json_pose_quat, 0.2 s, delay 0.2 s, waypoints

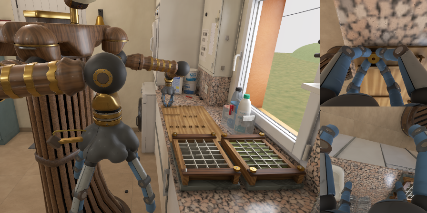R 615 -467 324, 0 0 -100, 0 100 0, 195, tips 0 -110 179, 109 0 179, 0 109 179, -109 0 179. L 151 887 30, 0 0 -100, 24 97 0, 23, tips 0 21 178, 21 0 178, 0 -21 178, -22 0 178. Base. Camera 895 -788 697, -41 84 -35, 89 45 4
{"right": {"position": [0.615, -0.467, 0.324], "rotation": [0.001, 0.000, -1.000, 0.000], "gripper": 0.195, "thumb": [0.000, -0.110, 0.179], "index": [0.109, 0.000, 0.179], "middle": [0.000, 0.109, 0.179], "ring": [-0.109, 0.000, 0.179]}, "left": {"position": [0.151, 0.887, 0.030], "rotation": [0.001, -0.122, -0.992, -0.001], "gripper": 0.023, "thumb": [0.000, 0.021, 0.178], "index": [0.021, 0.000, 0.178], "middle": [0.000, -0.021, 0.178], "ring": [-0.022, 0.000, 0.178]}, "base": [0.000, 0.000, 0.000]}

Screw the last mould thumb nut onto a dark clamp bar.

{"right": {"rotation": [0.000, 0.000, -1.000, 0.000]}, "left": {"position": [0.168, 0.861, 0.058], "gripper": 0.008, "thumb": [0.000, 0.012, 0.173], "index": [0.009, 0.000, 0.172], "middle": [0.000, -0.008, 0.171], "ring": [-0.009, 0.000, 0.171]}}
